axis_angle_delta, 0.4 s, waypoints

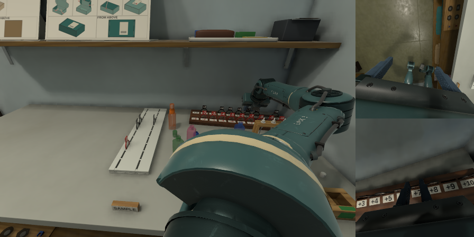R 7 -903 58, 16 -61 -78, -97 -24 -1, 23. L 520 169 247, 0 0 -100, 0 -100 0, 110. Base. Head -67 29. Camera 65 -83 407, 34 -80 -49, -92 -39 0

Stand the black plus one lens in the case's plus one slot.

right position: 0.0 0.0 -0.1; gripper: 3.4
left position: 0.0 0.0 0.0
base: 0.0 0.0 0.0
